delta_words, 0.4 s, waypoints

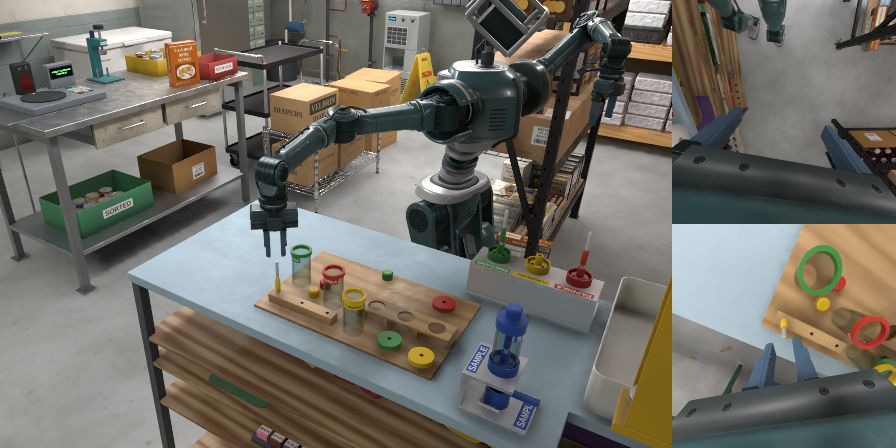R -138 701 1178, 1 100 -1, 99 -1 13, 25. L 828 510 1689, 0 100 0, 72 0 69, 110. Base. Camera 861, 1 47 88, 100 -1 0

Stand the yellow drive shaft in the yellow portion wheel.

R right 1 down 89 away 2 tipaway 0 L right 0 B500500500
